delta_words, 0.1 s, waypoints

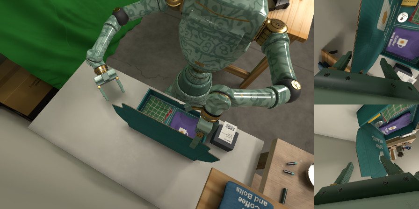R -199 831 409, 48 43 -77, 85 0 53, 81. L 172 717 163, -23 87 -44, 40 50 77, 84. Base. Camera 1864, 2 92 39, 100 -2 0

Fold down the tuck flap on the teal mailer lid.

R away 1 L left 1 down 5 near 1 tipnear 1 cw 1 close 3 B500501500
